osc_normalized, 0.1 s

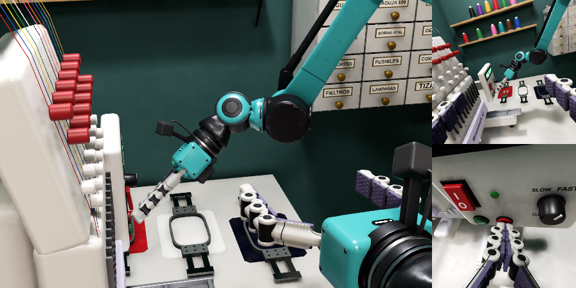R 755 -318 1004, 74 22 -63, -1 -94 -34, 0. L 598 118 1267, 12 -99 -7, -99 -12 -4, 116. Camera 773 597 1533, -16 -90 -40, -98 18 -1

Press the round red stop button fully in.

[0.005, 0.000, 0.000, 0.000, 0.000, 0.000, 1.00, -0.002, 0.000, 0.001, 0.000, 0.000, 0.000, -1.00]
